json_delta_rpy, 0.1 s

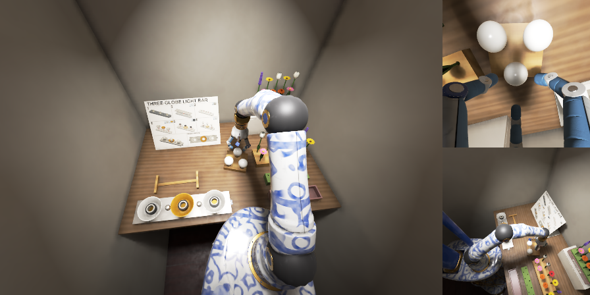R 555 161 118, 0 -1 -100, 54 84 0, 65, tips 0 -40 147, 35 20 147, -35 20 147. Base. Camera 14 164 778, 61 11 -79, 17 -98 0

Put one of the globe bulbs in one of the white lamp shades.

{"arm": {"position": {"x": -1.0, "y": -0.2, "z": -5.0}}}
